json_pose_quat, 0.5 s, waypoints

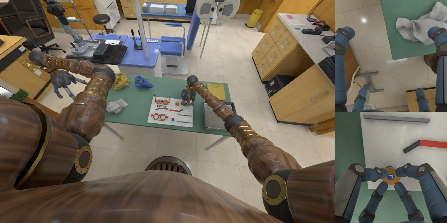R 722 -73 56, 0 0 -100, 65 76 0, 28, tips 0 -25 176, 27 -1 177, 0 23 176, -24 -1 177. L 552 804 261, 0 0 -100, 59 -81 0, 195, tips 0 110 179, 110 0 179, 0 -110 179, -110 0 179. Camera 104 13 946, 48 7 -87, 15 -99 0
{"right": {"position": [0.722, -0.073, 0.056], "rotation": [0.002, -0.343, -0.939, -0.001], "gripper": 0.028, "thumb": [0.000, -0.025, 0.176], "index": [0.027, -0.001, 0.177], "middle": [0.000, 0.023, 0.176], "ring": [-0.024, -0.001, 0.177]}, "left": {"position": [0.552, 0.804, 0.261], "rotation": [0.001, 0.951, 0.309, 0.000], "gripper": 0.195, "thumb": [0.000, 0.110, 0.179], "index": [0.110, 0.000, 0.179], "middle": [0.000, -0.110, 0.179], "ring": [-0.110, 0.000, 0.179]}}

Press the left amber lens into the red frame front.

{"right": {"position": [0.662, -0.011, 0.066], "rotation": [-0.001, -0.343, -0.939, 0.002], "gripper": 0.025, "thumb": [0.000, -0.023, 0.176], "index": [0.023, 0.000, 0.175], "middle": [0.000, 0.021, 0.175], "ring": [-0.019, 0.000, 0.175]}, "left": {"position": [0.552, 0.804, 0.262], "rotation": [-0.002, 0.952, 0.306, -0.002]}}
